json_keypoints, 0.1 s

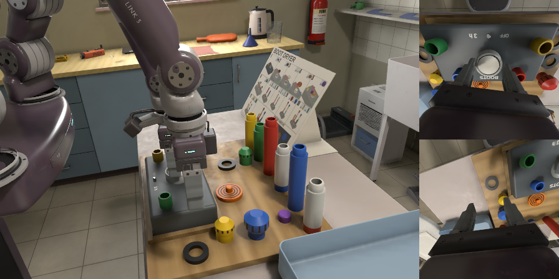R 390 -221 191, 0 0 -100, 10 100 0, 62. L 379 2 115, 0 0 -100, 20 98 0, 59. Base. Camera 333 -693 538, 17 87 -46, 97 -23 -7
{"right": {"points": [389.7, -220.6, 310.9, 386.0, -261.5, 190.9, 393.9, -179.7, 190.9]}, "left": {"points": [378.7, 2.6, 235.2, 386.3, 41.2, 115.1, 370.8, -36.5, 115.2]}, "base": [0.0, 0.0, 0.000]}

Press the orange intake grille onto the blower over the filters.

{"right": {"points": [389.5, -220.5, 311.0, 385.7, -261.5, 191.0, 393.7, -179.7, 191.0]}, "left": {"points": [386.2, 1.3, 252.8, 394.4, 39.8, 132.7, 377.9, -37.7, 132.9]}}
